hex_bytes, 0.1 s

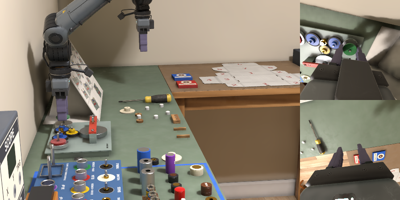R -34 344 2026, 0 100 0, -9 0 100, 46. L -284 462 1485, -1 100 0, -9 0 100, 42. Base. Camera 526, 0 27 96, 100 2 0

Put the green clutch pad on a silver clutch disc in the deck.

800800800800800800834800800828800800800A6C800800800
